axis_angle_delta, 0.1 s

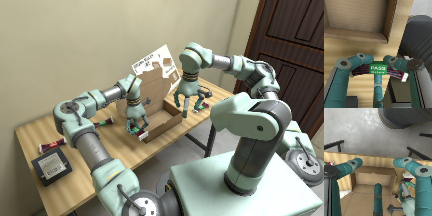R 443 -59 259, 0 0 -100, 0 100 0, 69, tips 0 -43 146, 37 21 147, -37 21 147. L 527 150 116, -8 -1 -100, -47 -88 5, 30, tips 0 21 145, 18 -8 144, -24 -14 146. Base. Camera -146 235 773, 75 -23 -62, -29 -96 1

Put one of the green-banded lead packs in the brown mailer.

right position: 0.0 0.0 0.0; gripper: 7.0; thumb: 0.0 0.0 0.0; index: 0.1 0.1 0.0; middle: -0.1 0.1 0.0
left position: 3.7 -4.9 1.2; rotation: -0.01 -0.26 -0.97 4.1; gripper: 1.5; thumb: 0.0 -0.4 -0.2; index: -0.6 0.0 -0.2; middle: 1.2 0.8 -0.5
